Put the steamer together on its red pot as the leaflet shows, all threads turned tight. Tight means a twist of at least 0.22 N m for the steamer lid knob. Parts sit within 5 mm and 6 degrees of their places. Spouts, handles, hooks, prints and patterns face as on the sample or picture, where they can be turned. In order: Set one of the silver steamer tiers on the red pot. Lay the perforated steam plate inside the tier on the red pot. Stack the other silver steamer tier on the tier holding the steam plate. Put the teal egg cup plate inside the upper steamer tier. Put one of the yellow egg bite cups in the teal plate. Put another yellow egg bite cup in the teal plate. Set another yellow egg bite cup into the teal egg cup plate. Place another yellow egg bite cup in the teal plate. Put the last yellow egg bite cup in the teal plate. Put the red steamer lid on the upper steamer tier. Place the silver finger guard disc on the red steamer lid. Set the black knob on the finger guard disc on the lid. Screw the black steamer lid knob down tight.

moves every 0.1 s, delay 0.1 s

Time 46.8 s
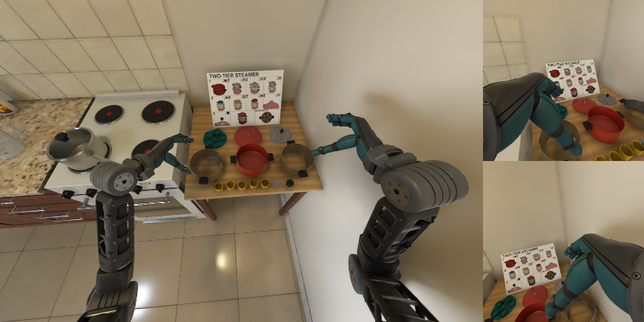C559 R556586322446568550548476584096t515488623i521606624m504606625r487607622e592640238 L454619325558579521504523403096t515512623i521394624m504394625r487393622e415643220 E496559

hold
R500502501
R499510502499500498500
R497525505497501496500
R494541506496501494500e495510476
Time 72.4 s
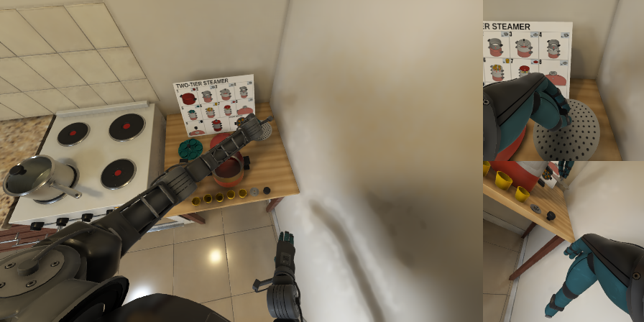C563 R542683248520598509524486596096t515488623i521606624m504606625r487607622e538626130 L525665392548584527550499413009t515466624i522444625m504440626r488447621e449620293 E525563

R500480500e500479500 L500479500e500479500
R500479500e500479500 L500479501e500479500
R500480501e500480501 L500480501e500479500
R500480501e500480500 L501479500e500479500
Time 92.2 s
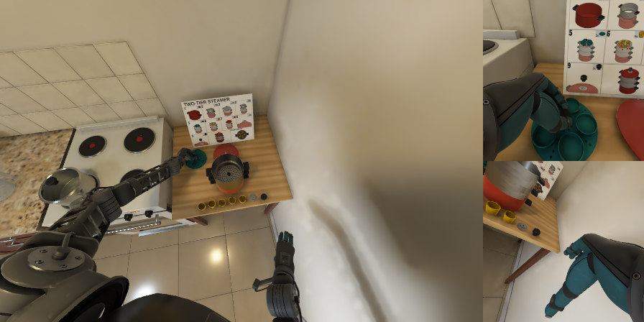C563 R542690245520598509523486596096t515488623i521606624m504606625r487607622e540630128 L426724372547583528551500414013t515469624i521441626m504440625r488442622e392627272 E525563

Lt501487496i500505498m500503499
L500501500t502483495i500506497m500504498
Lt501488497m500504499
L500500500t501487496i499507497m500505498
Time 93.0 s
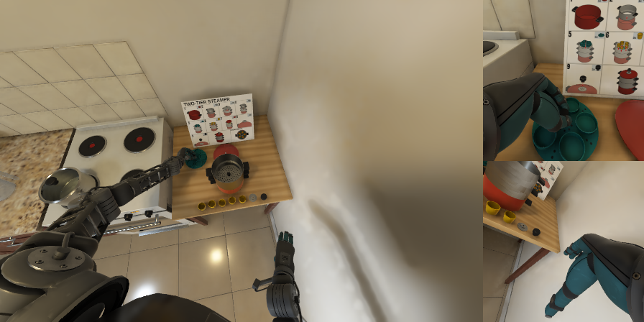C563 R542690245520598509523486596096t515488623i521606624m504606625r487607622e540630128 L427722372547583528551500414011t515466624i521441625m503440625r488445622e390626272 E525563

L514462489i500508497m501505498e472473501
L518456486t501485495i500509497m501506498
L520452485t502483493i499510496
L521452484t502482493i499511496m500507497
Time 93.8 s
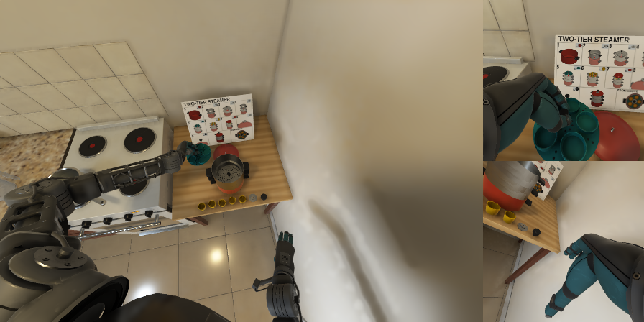C563 R542690245520598509523486596096t515488623i521606624m504606625r487607622e540630128 L441688361547584528551500414009t516465623i521441625m503441625r488446622e372605273 E525563

L526462482
L532472480
L539484477
L543492475500500500500
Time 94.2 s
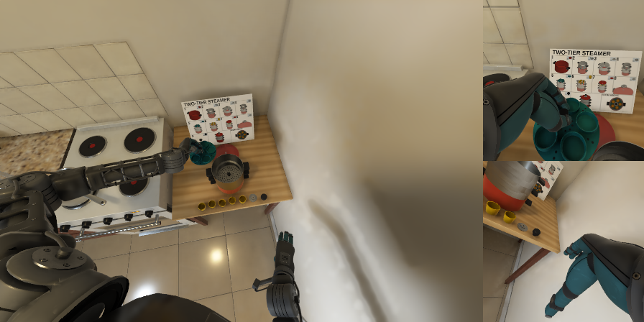C563 R542690245520598509523486596096t515488623i521606624m504606625r487607622e540630128 L451672354547584528551500414009t516465624i521442625m503441625r488446622e369599274 E525563

L546499473e521531503
L547502473e525533503
L545504474e527533501
L540508476e528532498
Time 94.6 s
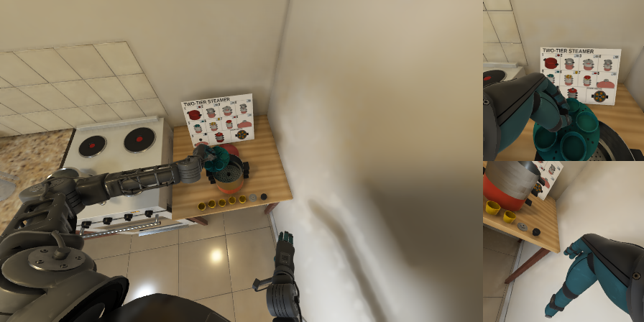C563 R542690245520598509523486596096t515488623i521606624m504606625r487607622e540630128 L470670343547584528551500414009t516465624i521442625m503441625r488446622e377611275 E525563

L531517481e524527496
L520526488e519521495
L508530494e511514494
L500528498m501508496e506509494
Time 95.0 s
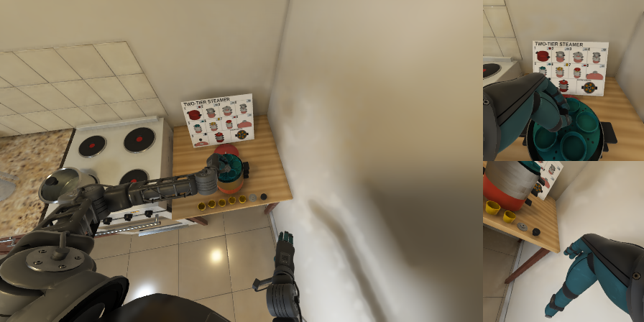C563 R542690245520598509523486596096t515488623i521606624m504606625r487607622e540630128 L483677335547584528551500414009t516465624i521442625m503441625r488446622e387623274 E525563

L498518500e502504497
hold
hold
hold
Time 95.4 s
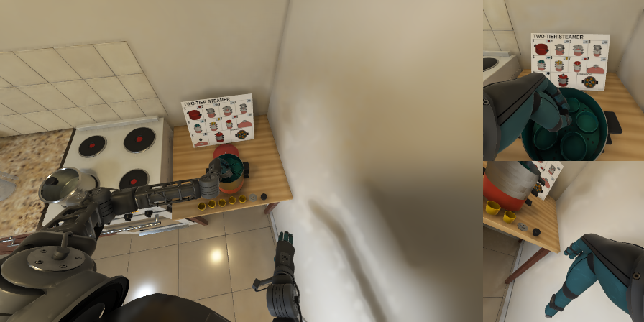C563 R542690245520598509523486596096t515488623i521606624m504606625r487607622e540630128 L484684335547584528551500414009t516465624i521442625m503441625r488446622e389625272 E525563

hold
hold
L500502500500500501500
L500504500
L500508500500501502500
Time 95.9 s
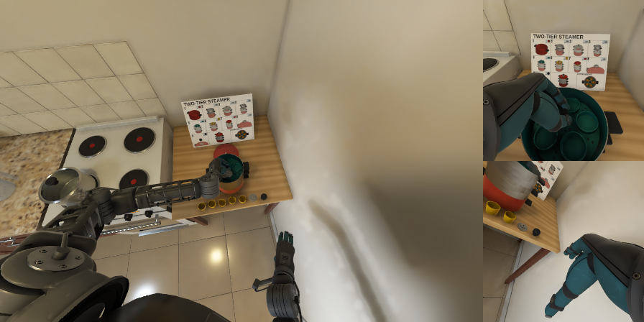C563 R542690245520598509523486596096t515488623i521606624m504606625r487607622e540630128 L484685335546584528551500414009t516465624i521442625m503441625r488446622e389625272 E525563

L500512500499502503500
L500513500499502503500
L500511500500501503500
L500509500
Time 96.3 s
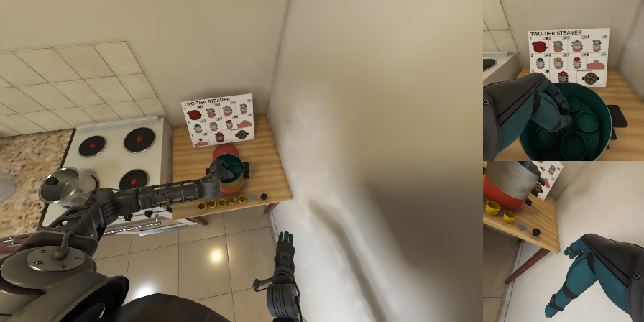C563 R542690245520598509523486596096t515488623i521606624m504606625r487607622e540630128 L484690335544586526549501413009t516465624i521442625m503441625r488446622e391626272 E525563

L500508500
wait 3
Lt500491497i500505498m501504498
Lt500501500i500501500m500501500
L500501499t500502500i500498500m500498500r500498500
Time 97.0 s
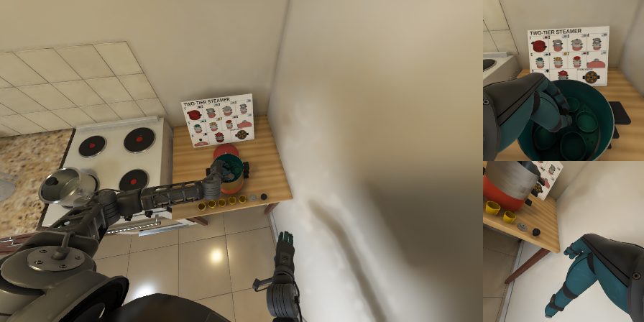C563 R542690245520598509523486596096t515488623i521606624m504606625r487607622e540630128 L484692335543586527549503413010t516466624i521442625m504441625r488446622e392627271 E525563

L500500499t500504500i500496500m500496500r500495500
L499495497499501501500t499509500i500489500m500489500r500489500
L496489495499502502500t499509500i499488500m500489500r500485500
L490478491499503505500t499506500i500493500m500494500r500490500
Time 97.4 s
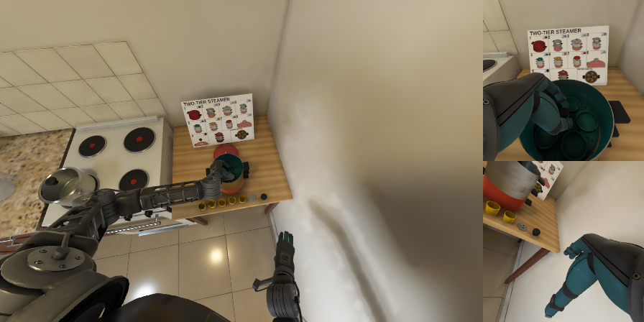C563 R542690245520598509523486596096t515488623i521606624m504606625r487607622e540630128 L483690334542587525548502412025t516473624i521434625m504433625r488438622e391627272 E525563

L486471487498504508500t500502500i500498500r500494500e482481506
L484469484497505509500e482478507
L485474484497506509500e484480506
L490485489498504506500
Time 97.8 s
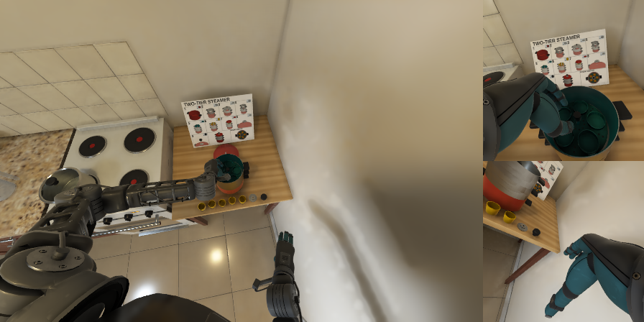C563 R542690245520598509523486596096t515488623i521606624m504606625r487607622e540630128 L478681329535591521543504410033t515477624i521429625m504430625r488430622e385620274 E525563

L496495496
hold
hold
Lm500500501
Lt500503501i500495501m500504498r500501500
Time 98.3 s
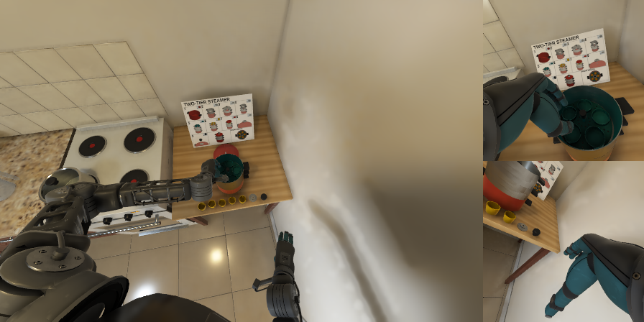C563 R542690245520598509523486596096t515488623i521606624m504606625r487607622e540630128 L475677326531593519540505408033t515477624i521429625m504430625r488429622e382617274 E525563

Lt500514502i498483502m501516487r501513493
Lt500526501i496476501m502526468r502527476
Lt500529498i494472497m502519462r502528456
Lt500522497m501509470r503516458
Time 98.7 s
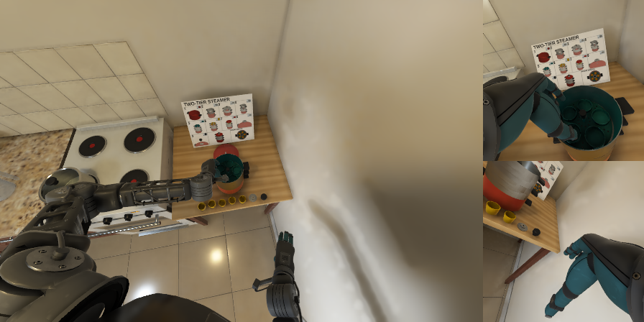C563 R542690245520598509523486596096t515488623i521606624m504606625r487607622e540630128 L475677326531593519540505408051t515496626i518408627m505452601r488452605e382617274 E525563

Lm501502481r501503471
Lt500504499r500500490
Li500499500m500500495r500499495
L499500499t500495501i500505501
